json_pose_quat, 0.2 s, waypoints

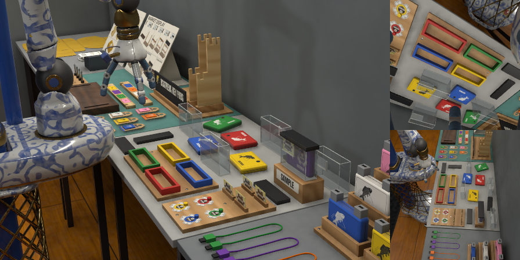R 227 -246 305, 0 0 -100, 0 100 0, 142, tips 0 -82 147, 71 41 147, -71 41 147. Base. Camera -216 -1772 780, 35 87 -35, 92 -39 -4
{"arm": {"position": [0.227, -0.246, 0.305], "rotation": [0.000, 0.000, 1.000, 0.000], "gripper": 0.142, "thumb": [0.000, -0.082, 0.147], "index": [0.071, 0.041, 0.147], "middle": [-0.071, 0.041, 0.147]}, "base": [0.000, 0.000, 0.000]}

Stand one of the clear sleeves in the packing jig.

{"arm": {"position": [0.234, -0.244, 0.312], "rotation": [0.000, 0.017, 1.000, 0.000], "gripper": 0.140, "thumb": [0.000, -0.076, 0.147], "index": [0.066, 0.038, 0.147], "middle": [-0.066, 0.038, 0.147]}}
